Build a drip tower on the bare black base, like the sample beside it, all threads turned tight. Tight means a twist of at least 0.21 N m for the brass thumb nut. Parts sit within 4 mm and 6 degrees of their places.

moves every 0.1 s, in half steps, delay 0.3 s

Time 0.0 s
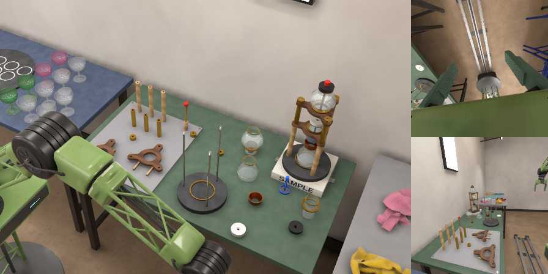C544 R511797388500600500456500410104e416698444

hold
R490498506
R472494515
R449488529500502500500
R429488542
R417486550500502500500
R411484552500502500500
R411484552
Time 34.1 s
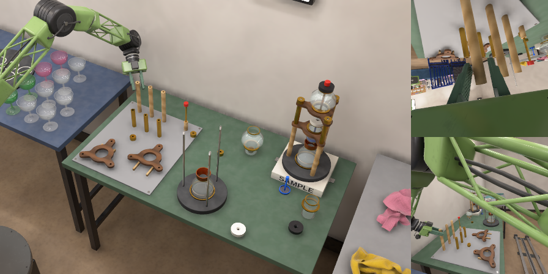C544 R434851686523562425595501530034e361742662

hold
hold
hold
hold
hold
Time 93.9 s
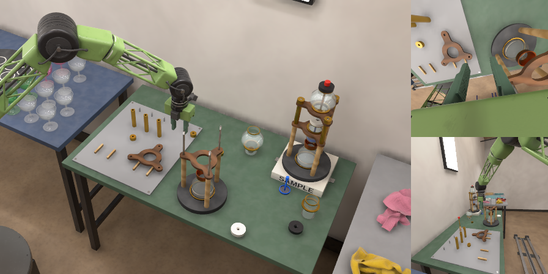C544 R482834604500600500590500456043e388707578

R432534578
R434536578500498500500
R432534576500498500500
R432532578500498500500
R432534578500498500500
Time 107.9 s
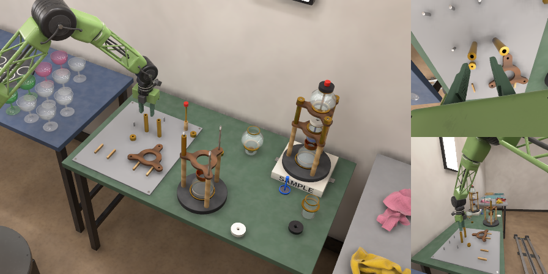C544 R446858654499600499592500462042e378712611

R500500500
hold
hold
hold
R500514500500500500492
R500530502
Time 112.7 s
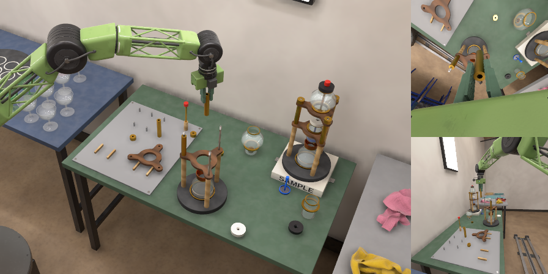C544 R513786592502600502586498550019e398715569

R520520483498492500500
R508536492
R500524498
hold
hold
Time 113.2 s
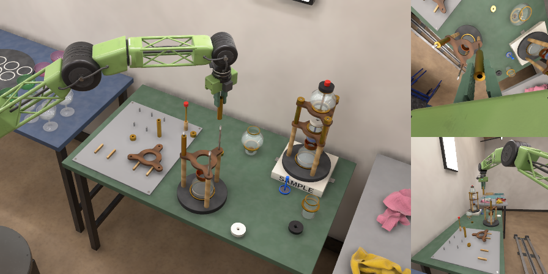C544 R524784583502600502579497562019e408727564

hold
hold
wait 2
R506502488
R511504480
R508514482
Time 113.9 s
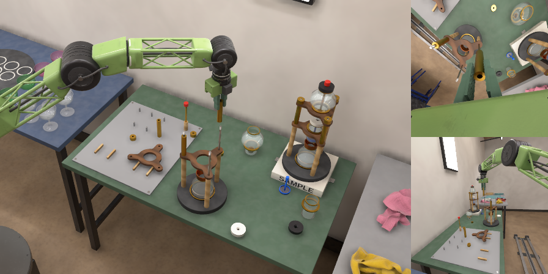C544 R524785583502600502579497561019e408727564

R502520494
R500522500
R500518500
R500510500
hold
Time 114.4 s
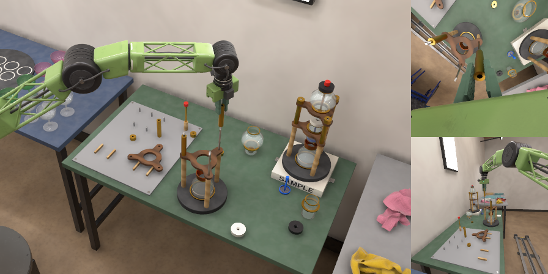C544 R525789580502600502579497561019e409729562

hold
hold
R498506500
R496512498
R496514498
R496514498
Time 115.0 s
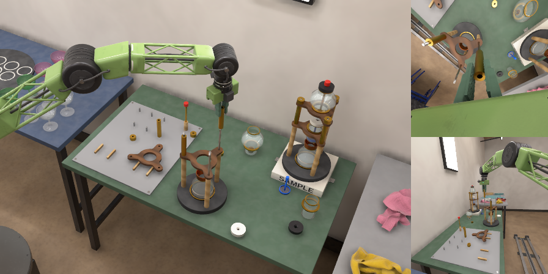C544 R525791580502600502579497561019e409729562

hold
R498504498
hold
hold
R502514500498500504500
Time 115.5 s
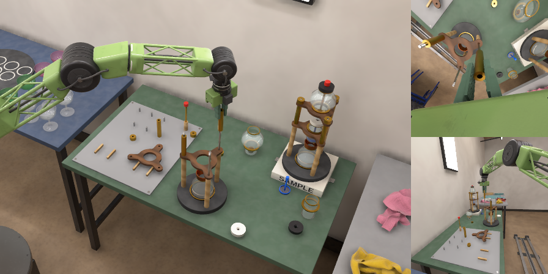C544 R525794580503600502579496561019e408727562

R504530502496500506500
R504548502496500506500
R500554502
R500564500
R500572500
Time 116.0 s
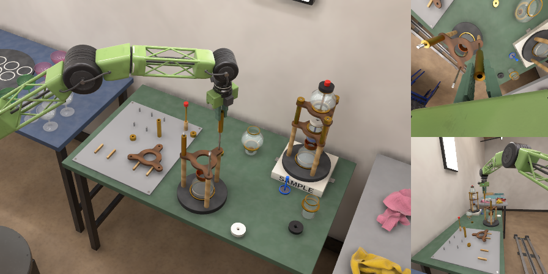C544 R525798580500600500579500562019e411732563

R500570500
R500558500
R500542500
R500526500
R500510500
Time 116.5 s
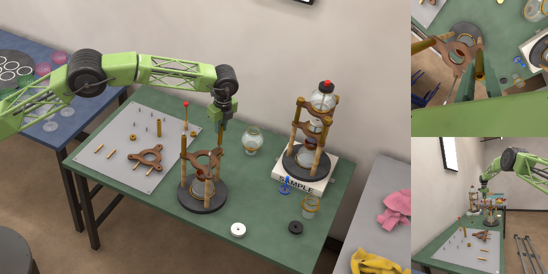C544 R525814580500600500579500562019e413734563

R500502500
hold
hold
R500502500500500500514
hold
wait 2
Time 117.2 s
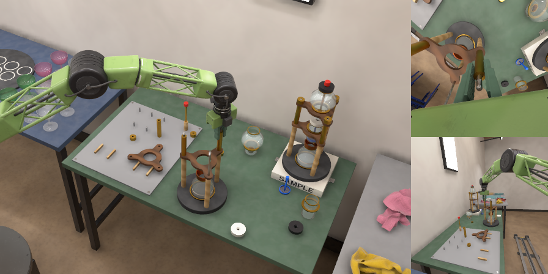C544 R525821580500600500579500562019e413735563

hold
hold
R500478500
R500456500
R500438500
R500434500
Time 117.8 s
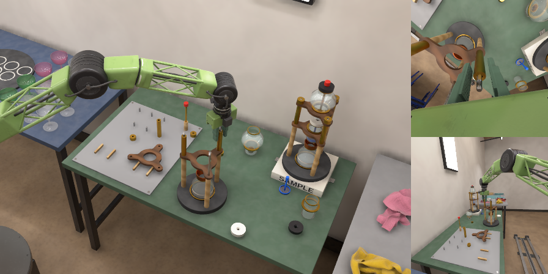C544 R525821580500600500579500562033e413735563

R498434504
R492444510500502500509
R477478523500504500500
R463512537500506500500
R449538553500508500500
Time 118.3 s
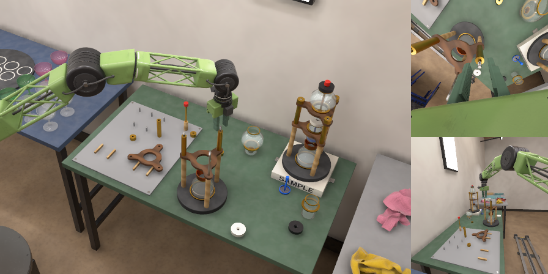C544 R525806580500600500579500561033e411732563

R438554564500508500500
R432560570500510500500
R434560568500510500500
R434562568500510500500
R434560570500510500500
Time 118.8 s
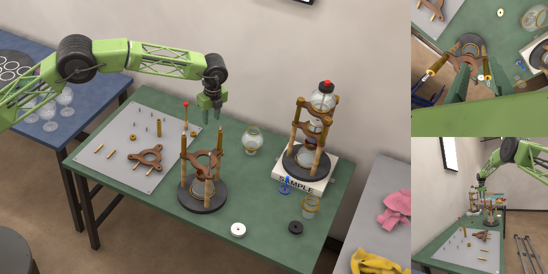C544 R512811594500600500583500556042e402720571

R432560570500510502500
R432562570500510502500
R432562568500510500500
R434560570500510500500
R434560570502510500500
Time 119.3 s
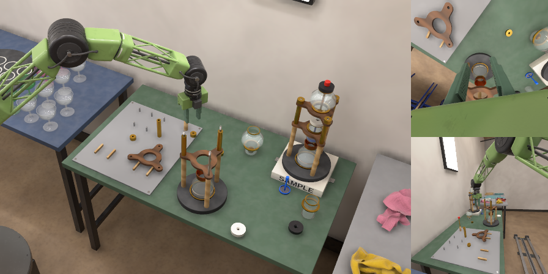C544 R495828612500600500588500548042e394715582

R434562570502510500500
R432560568500510500500
R432560568500510500500
R434560568500510502500
R438556564500510502500
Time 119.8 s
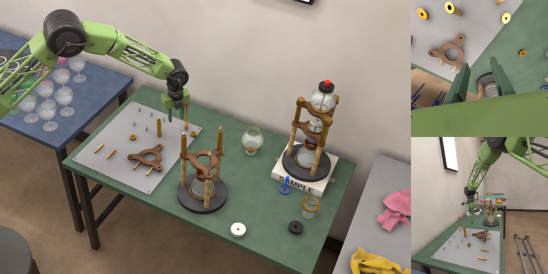C544 R478843629500600500592499540042e390715592

R451546551500508500500
R465530535500506500500
R484514518
R496508506
hold
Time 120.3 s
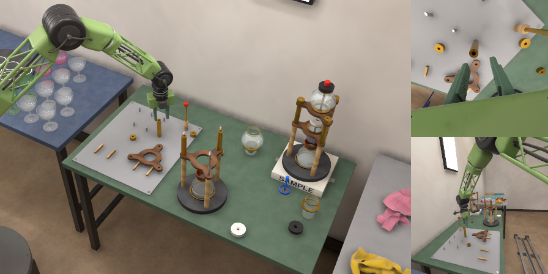C544 R462858647500600500595500531042e386717606

hold
hold
hold
R500514500500500500492
R498530500
R500542502
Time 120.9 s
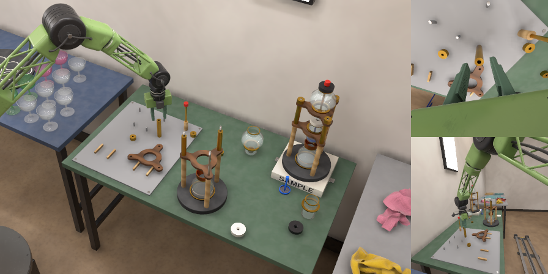C544 R460860649500600500595500530042e386718608

R500542502
R500536500
R500524500
R500510500
hold
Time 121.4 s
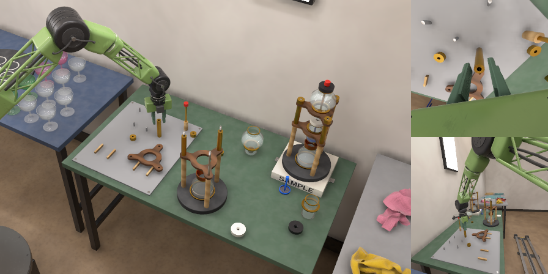C544 R460868649500600500595500530034e389723609

hold
R500500500500500500477
hold
hold
hold
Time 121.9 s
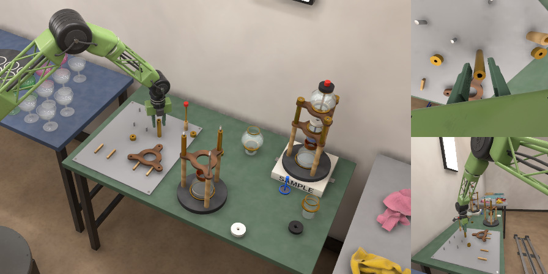C544 R460871649500600500595500530034e390724610

hold
hold
hold
hold
R500480500
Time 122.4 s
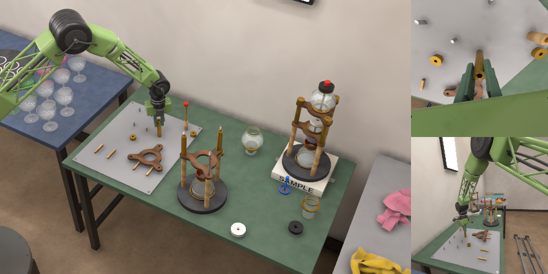C544 R460871649500600500595500530019e390724610

R500460500
R502444498
R504440492
R517432470
R529426447
R540430427
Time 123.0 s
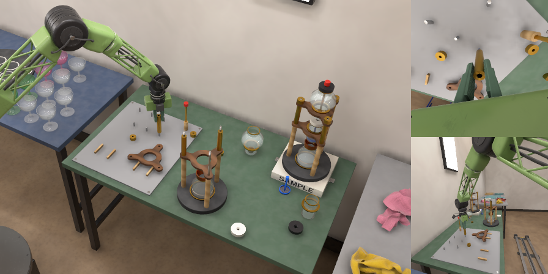C544 R460861648500600500595500530019e386719608

R544432421
R546432419500500498500
R546434419
R546434417
R548434417
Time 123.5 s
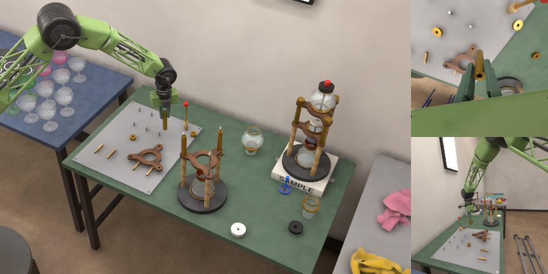C544 R470842630500600500595500530019e385709593

R546434417
R546432419
R546434419500500498500
R546436419
R546434417
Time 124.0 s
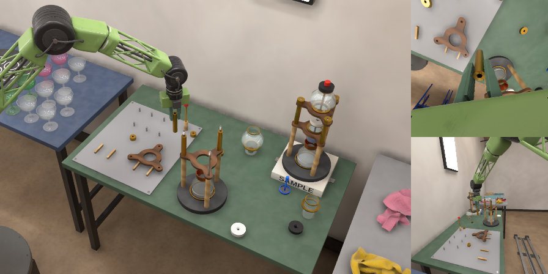C544 R483824608501600500595499530019e386704578

R546434419
R546432419
R546432417
R546434417500500498500
R546436419
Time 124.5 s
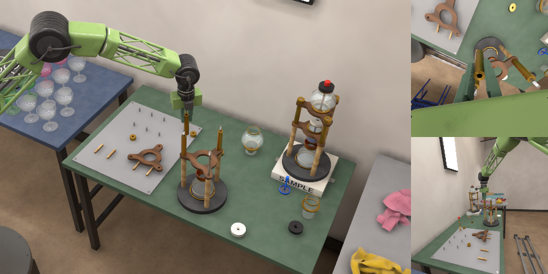C544 R495806586501600501595499530019e388703565

R546434419
R546436419
R546436421
R542442425
R534464439500500498500
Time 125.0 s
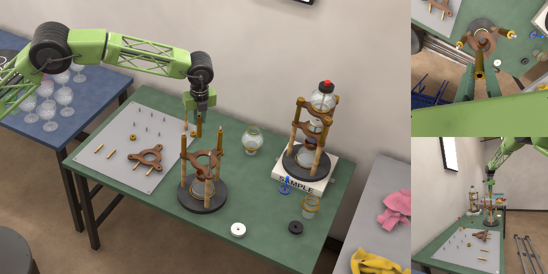C544 R507788563502600501595498530019e392706553

R525490455
R515518476
R506534490
R502526498
hold
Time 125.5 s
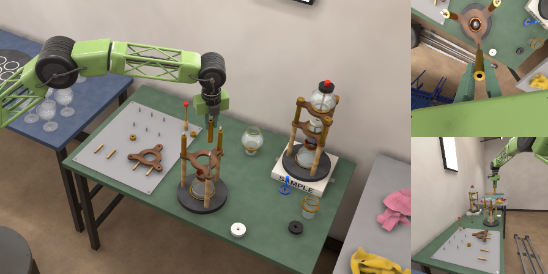C544 R515781549503600501595497530019e398711545

hold
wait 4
R496502490
R495506480
R496512482
R498520494
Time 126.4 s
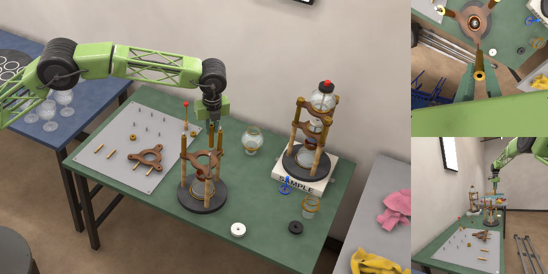C544 R516785549503600501595497530019e399712545

R500522500
R500518500
R500510500
hold
hold
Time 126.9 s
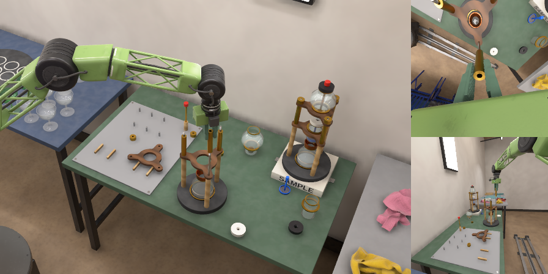C544 R515789546503600501595497530019e398712543

R498506500
R494512500
R496516500
R496512500
R496510500
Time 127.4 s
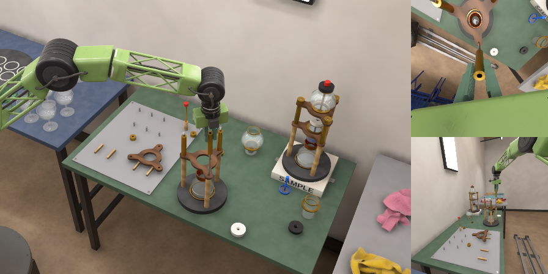C544 R515792546504600501595496530019e398712543

hold
hold
R502514500500500508500
R504528502500500510500
R506548502
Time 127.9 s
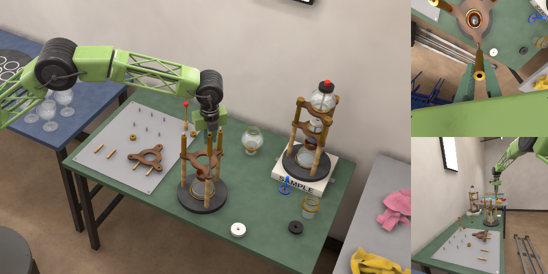C544 R515794546504600501595496530019e398711543

R502552500498500502500
R500564500
R500574500500500500500
R500570500
R500558500
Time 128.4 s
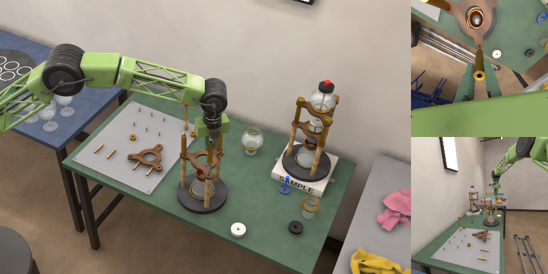C544 R515806546499600500595501530019e403718544

R500542500
R500526500
R500510500
hold
hold
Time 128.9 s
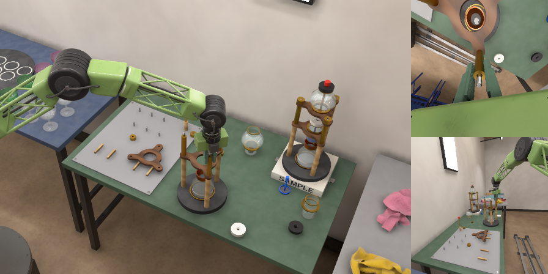C544 R515820546500600500595500530019e406721544

R500502500500500500514
hold
hold
hold
hold
hold
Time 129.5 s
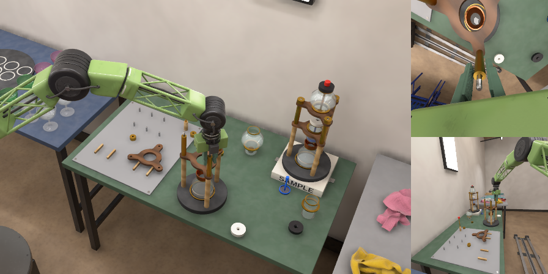C544 R515821546500600500595500530032e406721544

R500482500
R500464500
R500448500
R500444500
R498440500
R500440500500500500540
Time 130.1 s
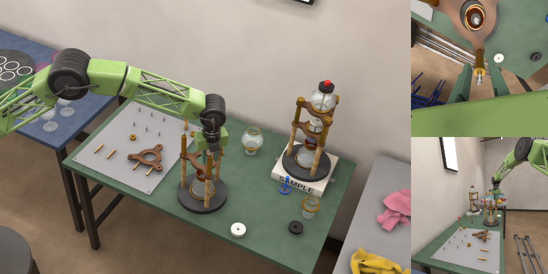C544 R515817546500600500595500530034e405720544

R500450500500500500540
R500462500500500502540
R500478500500500502536
R502494500500500500500
R500500500
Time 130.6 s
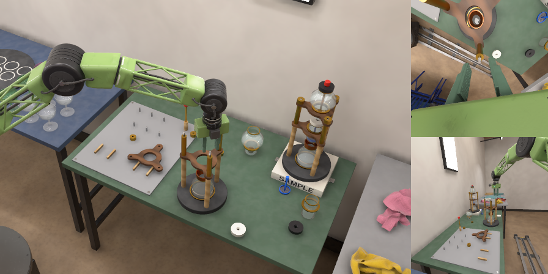C544 R515801546500600500595500530050e402716544

hold
hold
hold
B502499500
B506494500
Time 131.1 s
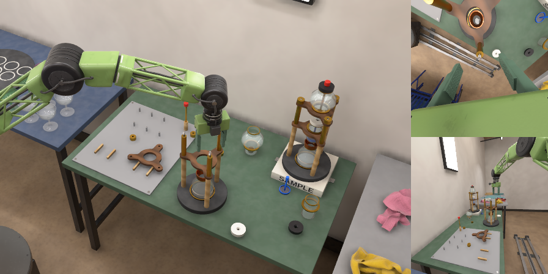C544 R515799546499600500595500530079e402716544

B512486500
B520479500
B527472500
B532466500
B536462500
B540458500
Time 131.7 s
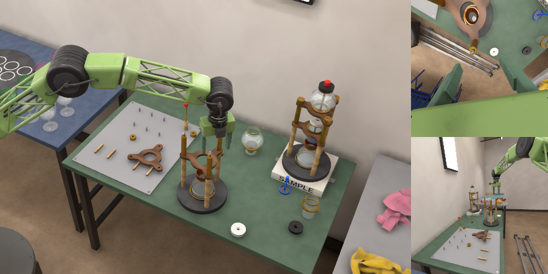C544 R523799542500600500595500530079e412716538

B543454501
B546451501
B547450500
B547450500
B547451500
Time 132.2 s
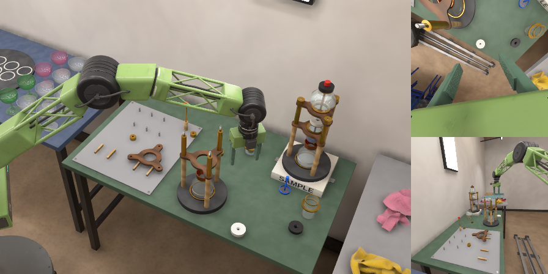C544 R548799529499600500595500530079e434716527

B545452500
B541455500
B538460500
B534465500
B528470500
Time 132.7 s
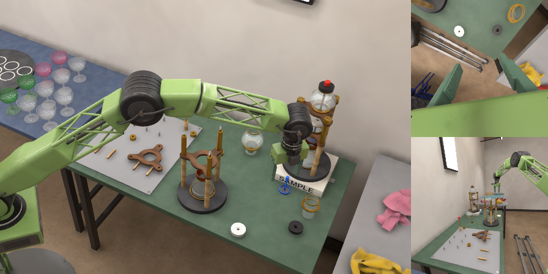C544 R580799513499600500595501531079e467716510

B522476500
B516483500
B510490500
hold
hold
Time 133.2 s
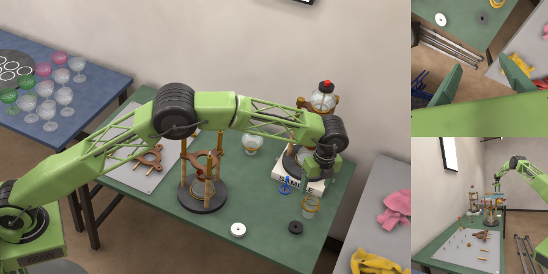C544 R604799501499600500595501531079e491716498

hold
hold
hold
hold
R500486502
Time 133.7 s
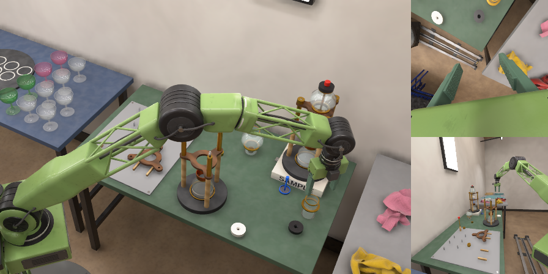C544 R606799500499600500595501530079e492716497

R502476508
R506494518
R509528528
R513560540
R515576548
R517588554
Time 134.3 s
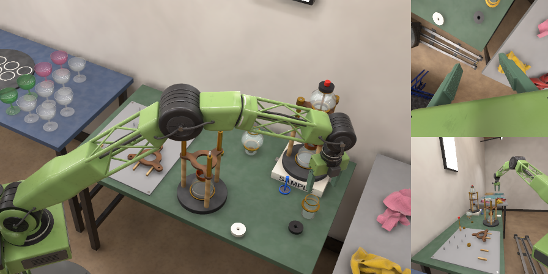C544 R606796501500600500595500530079e492716498

R517592556
R517592556
R517590554
R517590556
R519590556
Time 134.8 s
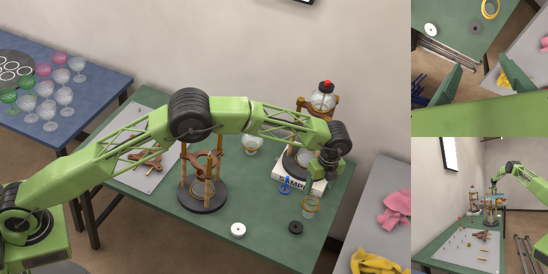C544 R610817515499600500595501531079e499726506

R519592556
R517590556
R515588554
R515582550
R513566540
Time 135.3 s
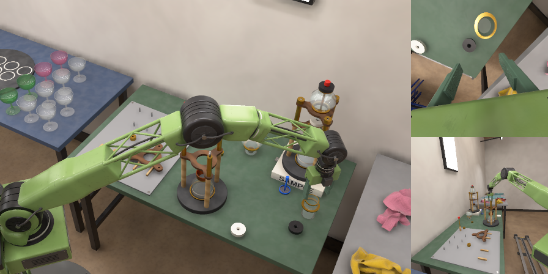C544 R615841530499600500595501530079e507740515

R509546526
R504520514500500498500
hold
hold
hold
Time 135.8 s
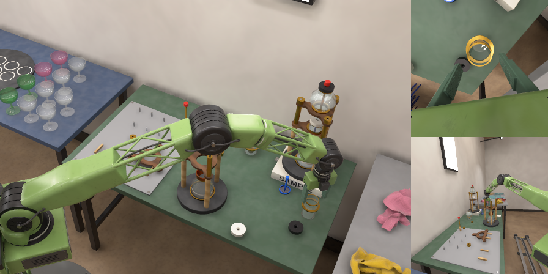C544 R619861541499600500595501530079e513755522

hold
R500512504
R498528508500500500492
R498538508
R500536502
